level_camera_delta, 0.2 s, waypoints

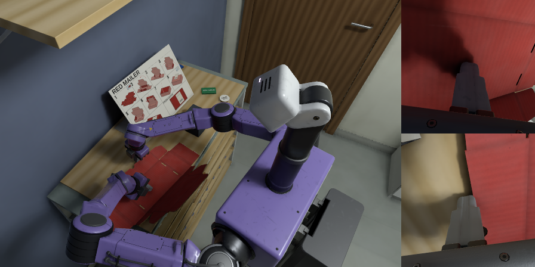R -259 1028 702, -15 98 12, 78 19 -60, 0. L -196 1040 564, 31 86 40, 53 -51 68, 0. Base. Camera 1927, 2 77 64, 100 -2 0

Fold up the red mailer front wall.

R507482494499500499500 L499510500499500501500 B500500500
